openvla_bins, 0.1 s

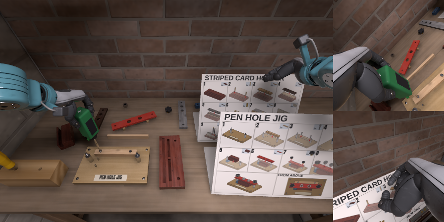R 332 -116 498, -45 12 88, 77 -45 46, 7, tips 17 31 107, 18 63 108, 6 43 74. L -257 25 474, 3 71 71, -12 70 -70, 34, tips 2 -21 123, 21 -67 125, 5 -72 125. Base. Head 0 45. Camera 1442, 0 -71 -70

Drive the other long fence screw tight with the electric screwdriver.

128 128 128 128 128 128 20 128 128 128 128 128 128 128 128 128 129 130 130 128 128 128 50 128 128 128 128 128 128 128 128 128 128 128 128 128 128
